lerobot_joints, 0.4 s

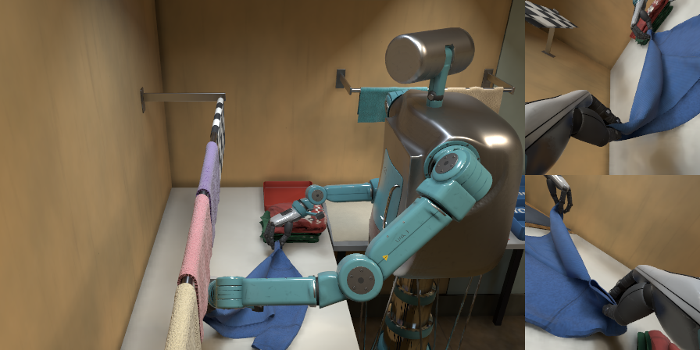R joints -8 11 -3 102 34 -39 -12, 421 -189 53, 20 30 -93, 96 15 25, 0, tips 15 40 123, 20 55 125, 5 54 123. L joints 46 19 -23 48 78 -59 -91, 609 201 127, 33 -13 -93, -27 94 -22, 0, tips 13 -42 124, 26 -47 125, 4 -53 126. Torso joints 413. Base. Camera 453 1142 986, 1 -89 -45, -100 -1 0
{"right_j1.pos": -8.5, "right_j2.pos": 10.9, "right_j3.pos": -3.1, "right_j4.pos": 101.6, "right_j5.pos": 33.9, "right_j6.pos": -39.4, "right_j7.pos": -11.8, "right_grip.pos": 0, "right_thumb_x.pos": 15.1, "right_thumb_y.pos": 40.2, "right_thumb_z.pos": 122.8, "right_index_x.pos": 20.2, "right_index_y.pos": 54.5, "right_index_z.pos": 124.8, "right_middle_x.pos": 4.8, "right_middle_y.pos": 53.6, "right_middle_z.pos": 123.3, "left_j1.pos": 45.6, "left_j2.pos": 19.2, "left_j3.pos": -23.1, "left_j4.pos": 47.7, "left_j5.pos": 77.6, "left_j6.pos": -59.4, "left_j7.pos": -90.8, "left_grip.pos": 0, "left_thumb_x.pos": 12.6, "left_thumb_y.pos": -42.5, "left_thumb_z.pos": 123.8, "left_index_x.pos": 25.6, "left_index_y.pos": -46.6, "left_index_z.pos": 124.5, "left_middle_x.pos": 3.7, "left_middle_y.pos": -52.8, "left_middle_z.pos": 126.1, "t1.pos": 413.4, "forward.pos": 0.0, "left.pos": 0.0, "turn_left.pos": 0.0}

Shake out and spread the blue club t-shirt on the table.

{"right_j1.pos": -7.8, "right_j2.pos": 6.5, "right_j3.pos": -3.6, "right_j4.pos": 98.9, "right_j5.pos": 18.5, "right_j6.pos": -36.3, "right_j7.pos": -1.3, "right_grip.pos": 0, "right_thumb_x.pos": 16.6, "right_thumb_y.pos": 51.5, "right_thumb_z.pos": 118.4, "right_index_x.pos": 19.9, "right_index_y.pos": 44.6, "right_index_z.pos": 120.8, "right_middle_x.pos": 4.9, "right_middle_y.pos": 51.4, "right_middle_z.pos": 122.3, "left_j1.pos": 45.6, "left_j2.pos": 19.2, "left_j3.pos": -23.1, "left_j4.pos": 47.6, "left_j5.pos": 77.6, "left_j6.pos": -59.4, "left_j7.pos": -90.9, "left_grip.pos": 0, "left_thumb_x.pos": 17.1, "left_thumb_y.pos": -63.2, "left_thumb_z.pos": 115.0, "left_index_x.pos": 19.7, "left_index_y.pos": -36.0, "left_index_z.pos": 119.3, "left_middle_x.pos": 4.5, "left_middle_y.pos": -43.9, "left_middle_z.pos": 121.5, "t1.pos": 413.7, "forward.pos": 0.0, "left.pos": 0.0, "turn_left.pos": 0.0}
